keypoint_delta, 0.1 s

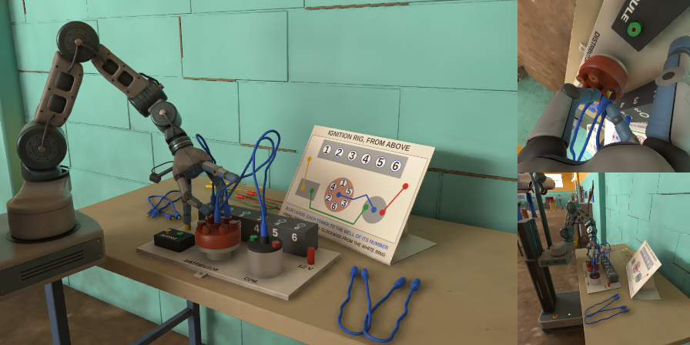R -125 413 1180, 45 79 -42, 70 -1 72, 20, tips 0 -19 157, 124 0 138, 0 20 157, -124 0 138. Base. Camera 529, -1 27 96, 100 2 0

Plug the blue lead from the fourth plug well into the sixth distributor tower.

R502497500504500502497500496t500500501i500500500m500501500r499500500 B500500500
